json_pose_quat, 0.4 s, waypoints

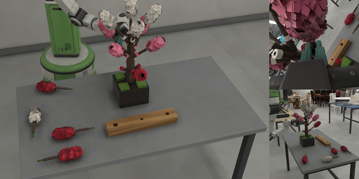R 619 406 1022, 99 -11 -3, -10 -71 -70, 12. Base. Camera 2178 473 2005, -77 1 -63, 0 100 1
{"arm": {"position": [0.619, 0.406, 1.022], "rotation": [0.225, -0.650, 0.306, -0.658], "gripper": 0.012}, "base": [0.000, 0.000, 0.000]}

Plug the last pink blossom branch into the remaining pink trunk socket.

{"arm": {"position": [0.621, 0.410, 1.017], "rotation": [0.223, -0.653, 0.306, -0.656], "gripper": 0.032}}
